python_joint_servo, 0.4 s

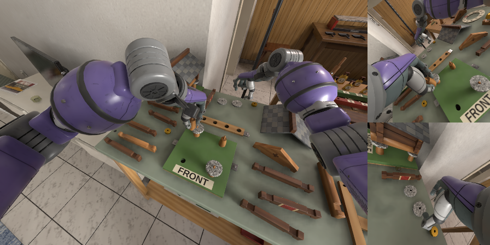R joints 89 29 -30 58 51 -69 -14, 705 -263 59, 0 0 -100, 93 36 0, 36, tips 15 12 112, 15 83 113, 6 43 74, -10 40 66. L joints 94 26 -59 123 51 -91 42, 457 -26 143, 1 0 -100, -78 63 -1, 15, tips 15 -30 124, 24 -60 126, 6 -61 125, -10 -44 55. Torso joints 364. Base. Head 0 48. Camera 184 0 442, 67 0 -74, 0 -100 0
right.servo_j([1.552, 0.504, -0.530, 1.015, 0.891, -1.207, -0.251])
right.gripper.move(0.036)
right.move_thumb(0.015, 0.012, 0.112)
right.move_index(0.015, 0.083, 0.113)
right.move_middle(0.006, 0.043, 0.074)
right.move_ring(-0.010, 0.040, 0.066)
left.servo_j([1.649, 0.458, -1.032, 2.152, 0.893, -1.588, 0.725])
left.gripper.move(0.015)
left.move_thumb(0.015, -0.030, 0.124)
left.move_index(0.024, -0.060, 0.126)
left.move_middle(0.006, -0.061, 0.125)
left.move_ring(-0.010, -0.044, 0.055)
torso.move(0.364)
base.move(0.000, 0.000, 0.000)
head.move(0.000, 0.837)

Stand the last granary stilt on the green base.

right.servo_j([1.553, 0.504, -0.530, 1.014, 0.890, -1.207, -0.251])
right.gripper.move(0.037)
right.move_thumb(0.015, 0.012, 0.111)
right.move_index(0.015, 0.083, 0.114)
left.servo_j([1.536, 0.581, -1.081, 2.390, 0.818, -1.599, 0.831])
left.gripper.move(0.001)
left.move_thumb(0.016, -0.046, 0.119)
left.move_index(0.022, -0.050, 0.123)
left.move_middle(0.006, -0.054, 0.122)
left.move_ring(-0.010, -0.043, 0.056)
